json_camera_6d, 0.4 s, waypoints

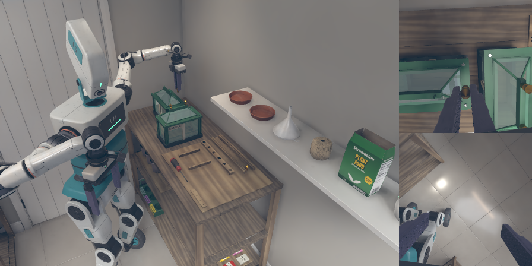R -331 231 1118, 0 83 56, -32 53 -79, 128. L -136 -288 1991, 1 83 55, 56 45 -69, 16. Base. Camera 1159, 0 -83 -56
{"right": {"position": [-0.331, 0.231, 1.118], "rotation": [0.948, 0.176, -0.264, -0.318, 0.532, -0.785], "gripper": 0.128}, "left": {"position": [-0.136, -0.288, 1.991], "rotation": [0.826, -0.316, 0.466, 0.563, 0.453, -0.691], "gripper": 0.016}, "base": [0.000, 0.000, 0.000]}

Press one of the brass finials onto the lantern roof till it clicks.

{"right": {"position": [-0.331, 0.231, 1.117], "rotation": [0.948, 0.177, -0.264, -0.318, 0.531, -0.785], "gripper": 0.128}, "left": {"position": [-0.206, -0.339, 2.065], "rotation": [0.824, -0.319, 0.469, 0.567, 0.457, -0.686], "gripper": 0.000}, "base": [0.000, 0.000, 0.000]}
